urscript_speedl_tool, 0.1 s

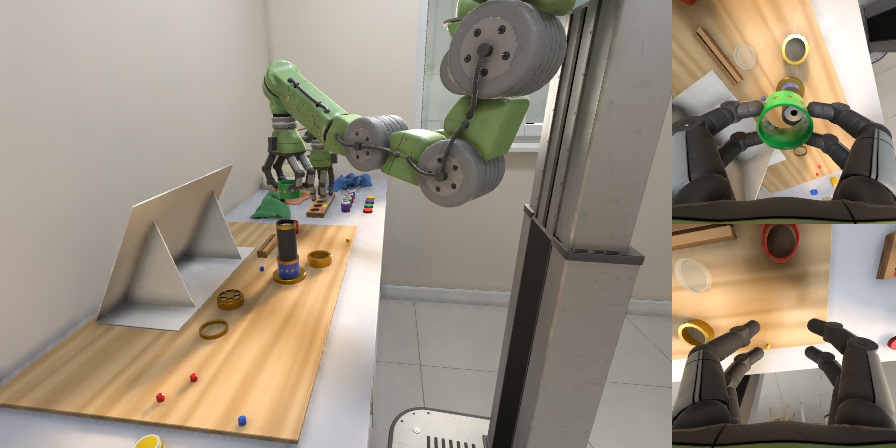R -50 311 1136, 0 100 0, 25 0 97, 52, tips 18 -34 146, 18 34 147, -18 34 147, -18 -34 147. L -122 228 884, 1 100 0, 75 0 -66, 42, tips 18 30 131, 18 -28 130, -18 -27 131, -18 29 131. Base. Camera 1260, -1 34 94, 100 2 0

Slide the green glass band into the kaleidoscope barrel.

speedl(in_tool([0.000, -0.007, -0.002, 0.00, 0.00, 0.00]), a=5) # right
rq_move(150) # right
set_thumb([0.000, 0.000, 0.000]) # right
set_index([0.000, 0.000, 0.000]) # right
set_middle([0.000, 0.000, 0.000]) # right
set_ring([0.000, 0.000, 0.000]) # right
speedl(in_tool([-0.006, 0.003, 0.000, 0.00, 0.00, 0.00]), a=5) # left
rq_move(200) # left
set_thumb([0.000, 0.000, 0.000]) # left
set_index([0.000, 0.000, 0.000]) # left
set_middle([0.000, 0.000, 0.000]) # left
set_ring([0.000, 0.000, 0.000]) # left
set_base([-0.005, 0.042, 0.20])
